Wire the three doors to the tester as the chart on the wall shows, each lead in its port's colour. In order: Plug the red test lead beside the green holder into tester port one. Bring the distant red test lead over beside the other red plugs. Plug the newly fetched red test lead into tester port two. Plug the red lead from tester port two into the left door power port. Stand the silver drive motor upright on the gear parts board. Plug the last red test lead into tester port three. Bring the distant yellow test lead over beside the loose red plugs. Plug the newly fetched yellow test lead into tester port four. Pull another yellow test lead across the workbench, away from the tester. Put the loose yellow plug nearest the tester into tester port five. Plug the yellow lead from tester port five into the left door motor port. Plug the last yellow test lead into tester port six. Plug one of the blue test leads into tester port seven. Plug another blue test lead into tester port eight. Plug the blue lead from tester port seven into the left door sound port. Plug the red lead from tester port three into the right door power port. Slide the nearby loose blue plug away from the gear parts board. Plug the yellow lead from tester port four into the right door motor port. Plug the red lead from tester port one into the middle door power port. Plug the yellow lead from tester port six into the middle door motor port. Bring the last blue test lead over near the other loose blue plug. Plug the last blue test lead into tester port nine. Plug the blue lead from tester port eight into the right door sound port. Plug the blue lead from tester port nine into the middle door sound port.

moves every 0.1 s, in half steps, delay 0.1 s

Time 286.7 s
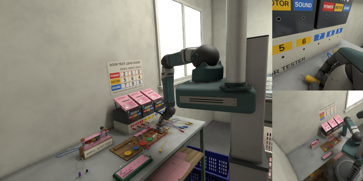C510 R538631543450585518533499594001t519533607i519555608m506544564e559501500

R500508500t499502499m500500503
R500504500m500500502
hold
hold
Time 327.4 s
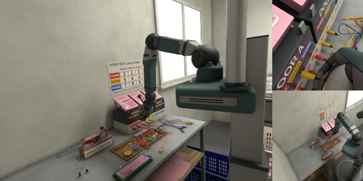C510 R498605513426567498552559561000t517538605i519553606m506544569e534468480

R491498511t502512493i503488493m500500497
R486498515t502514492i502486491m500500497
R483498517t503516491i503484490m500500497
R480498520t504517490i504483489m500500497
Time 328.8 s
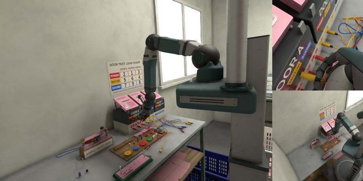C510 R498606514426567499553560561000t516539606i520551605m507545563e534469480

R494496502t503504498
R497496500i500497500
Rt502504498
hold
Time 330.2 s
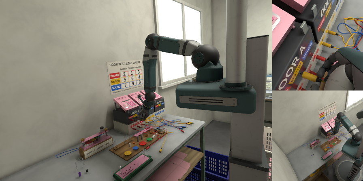C510 R497605514426567499552559561009t517529606i518565608m507543572e534468480

hold
hold
Rm499501501
Rm499501501
hold
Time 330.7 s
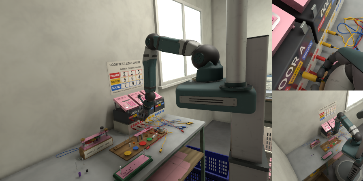C510 R497605514426567499552559561010t517529606i518565608m506544574e534468480

R497500503496502498500m500500501
R495498507493504498500
R494496508492506497500
R494494508489508496500
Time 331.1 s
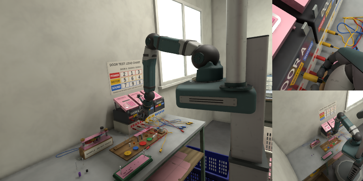C510 R497605515427568498555561557010t517529606i518565608m506543574e534467480

R492494507489508496500
R494496505492506497500
R495498504
hold
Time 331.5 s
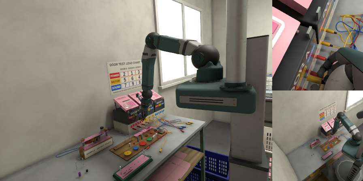C510 R496604516428569497558563551010t517529606i518565608m506543575e534466479

R500500500499500498500
hold
hold
R500502500t500505500i500495500
R499506498
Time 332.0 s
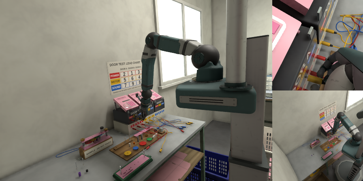C510 R496604516428570497559563551010t517530606i518565608m506543575e534466479

Ri500495500
Ri501495500
Rt500501500i501495500
Rt500502500i500500499
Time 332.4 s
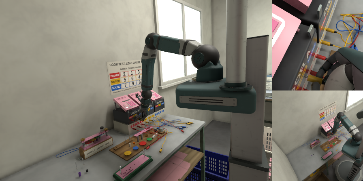C510 R495605516428570496559563551002t517534606i518559609m506543575e534467479

Rt500499499i500498498m500500499
Rt501501498i501496497m500500497
Rt501503497i501494497
Rm500500497
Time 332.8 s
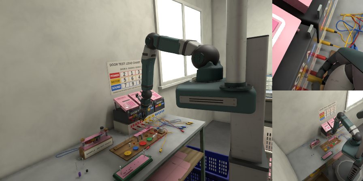C510 R495605516428570496559563551001t518534605i519557607m506544572e534467479

R500500500t500505498i500495498m500500497
Rm500500497
Rt500506498i501493498m500500497
Rt501513494i502488494m500500497
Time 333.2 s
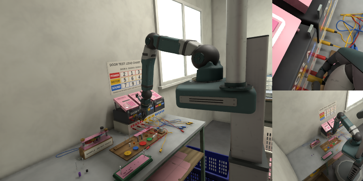C510 R495605516428570496559563551000t518535605i519557607m506544569e533467479

Rt503519489i504482488m500500497
R500498500m500500497
R497494500t503520488i501480487m500500497
R500496500t503517490i502484490
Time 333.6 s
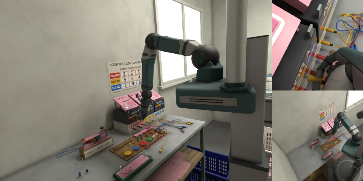C510 R495605516428570496559563551000t517536606i519556607m506544565e534467479

Rt502513493i502488493m500501497
Rt502509495i502491495
Ri501491495
Rt502512493i501489493m500501500
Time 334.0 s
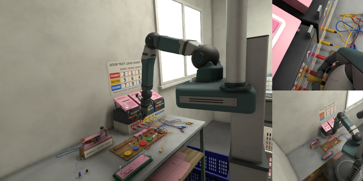C510 R496604516428570496559563551000t518535606i520556608m506545562e534467479

Rt502514492i502487492
Ri503487492
hold
R497498503496502498500
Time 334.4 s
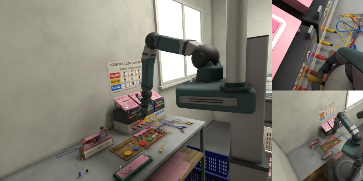C510 R495604516428570496559563551000t518535606i519556608m506545562e534467479

R492498507493502495500
R488496511t502515492i503486492
R488498513t503517490i504484490
R485500516503500503500t504518489i504483489
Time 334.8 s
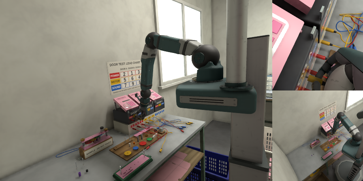C510 R495604516430571495560563548000t516536606i519556608m506545562e534467479

R480502517504500505500t504520487i504481487
R480502517507500505500
R488502513507500505500
Rt504519488
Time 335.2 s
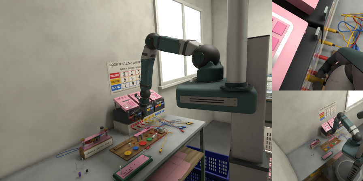C510 R494604517428569497559564550000t516536605i519556607m506545562e533468479

hold
R489500512501498502500
R488500511
Rt505519489
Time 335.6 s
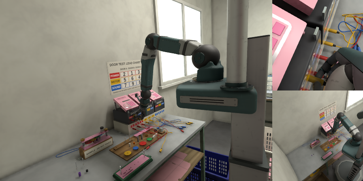C510 R494604517427569498558563551000t515536605i519556607m506545562e533468479

R489500509t502509495i502490495
R491500508t500499500i500499500
R494500505t500497500i500502500
R497500500t500495502i499504500
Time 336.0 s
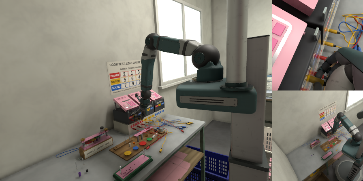C510 R493604518427568498558563551003t515534605i519558608m506545562e533468479

R500502497500500500500t501493500i498509499m500499503
Rt502493501i498509500m500499506
Rt502498500i499505500
R500500500m500500506
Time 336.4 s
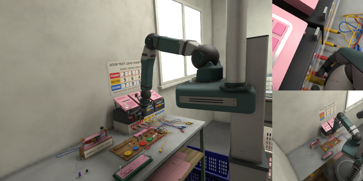C510 R493604518427568498558563551013t516527606i517566608m506544567e533468479

Rt501500500i500501500m500500506
R507494499t499487502i498513501m500499505
R519486497500502500500t497483509i498516508
R530478492500504500500t497486507
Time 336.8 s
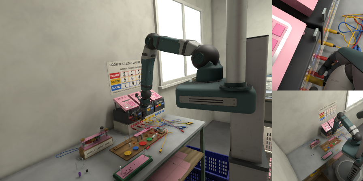C510 R495603517427568499558563551028t516518610i516577611m506543573e534466479

R536472487500504500500t498493505i499508506m500500501
R543472476t499496502i500503502
R547474469502500499500
R551484458510484496500t501499501
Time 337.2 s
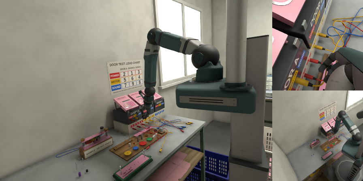C510 R505597512427569500559562551040t514509615i515584616m506543574e538459478

R553498446522458492500
R557512432534438484500t501500500
R558518423541428480500
R539526408541426480500
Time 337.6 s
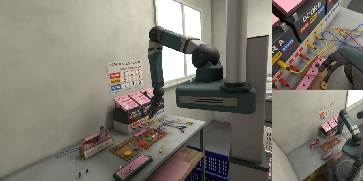C510 R518600497439578488534539586040t515509616i515584616m506543574e540460480

R510538393537426481500
R487546379535422483500
R479544372535420485500
R479546375534422487500
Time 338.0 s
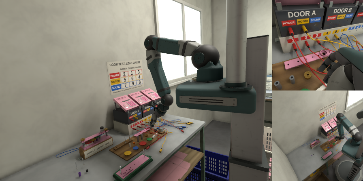C510 R517609472459589481483513598040t515509616i515584616m506543574e527474478

R480552382532426488500
R481550405526440493500
R486542435517458496500
R491526465509478498500
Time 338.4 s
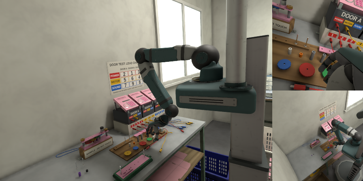C510 R515618456472594483448500585040t515509616i515584616m506543574e514491467

R495510486503492500500
R498502494
hold
hold
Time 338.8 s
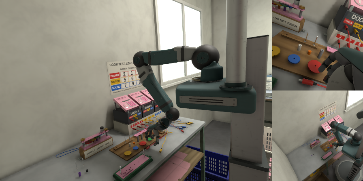C510 R514619455472594483447499584040t515509616i515584616m506543574e512493465

hold
R497484503t500498504i500504507
R498466507t500495508i500502507
R514454525505500490500t502497506i500504505
R533452550510498481500t500499503
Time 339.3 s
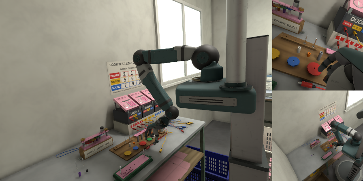C510 R515613457474595484447499585046t516505622i515588623m506543574e514486467

R556454576511496470500t500500501
R573460593511492461500t499499501
R584464602507486454500
R589468605501478449500t500499500
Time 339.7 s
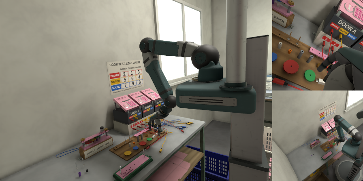C510 R527606472495599491444505582047t515505624i515589624m506543574e533466478

R593472604491464444500
R598478603478448442500
R602482602466432445500
R606484601455424454500
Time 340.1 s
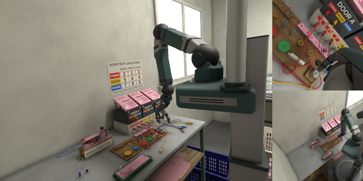C510 R550600495542590487428542555047t515504623i515590624m506543574e554453483

R606486601446418468500
R607488598439416484500
R603490591438420499500
R598490582437428513500
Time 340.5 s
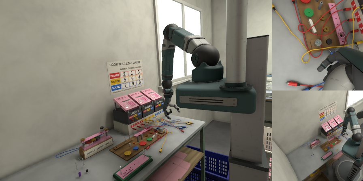C510 R571597513562577485422563495047t515504623i515590624m506543574e570460492

R593492570440438523500
R591494564443448531500
R590498557448456538500
R586498553452464542500
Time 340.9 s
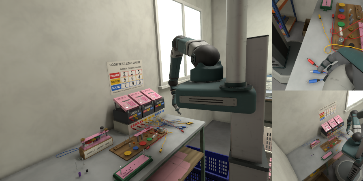C510 R594595528553582476428528437047t515504623i515590624m506543574e585481501

R567500540463474537500
R542500527474484528500
R517502514486492515500
hold
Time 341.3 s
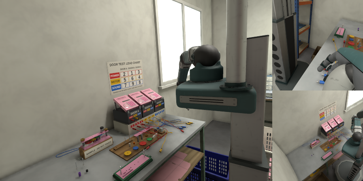C510 R605595534539585466434500425047t515504623i515590624m506543574e593503502

hold
hold
hold
hold
